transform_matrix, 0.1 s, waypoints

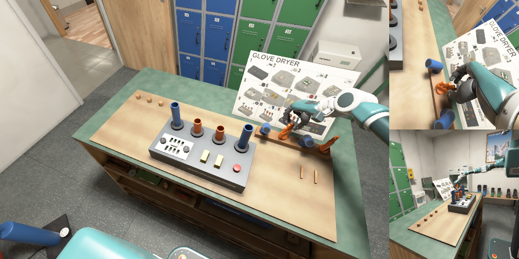R 683 -145 128, 0 1 -100, 64 77 1, 24, tips 15 27 125, 24 66 126, 7 66 125, -10 40 67, -22 39 60. Base. Camera 124 26 662, 56 25 -79, 40 -92 0
matrix: -0.767 0.642 0.001 0.683 0.642 0.767 0.006 -0.145 0.003 0.005 -1.000 0.128; gripper: 0.024; thumb: 0.015 0.027 0.125; index: 0.024 0.066 0.126; middle: 0.007 0.066 0.125; ring: -0.010 0.040 0.067; little: -0.022 0.039 0.060
base: 0.000 0.000 0.000

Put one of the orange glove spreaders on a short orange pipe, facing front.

matrix: -0.767 0.642 0.002 0.683 0.642 0.767 0.006 -0.144 0.002 0.006 -1.000 0.108; gripper: 0.013; thumb: 0.015 0.033 0.125; index: 0.024 0.060 0.126; middle: 0.007 0.061 0.125; ring: -0.010 0.041 0.066; little: -0.021 0.039 0.060
base: 0.000 -0.001 0.000
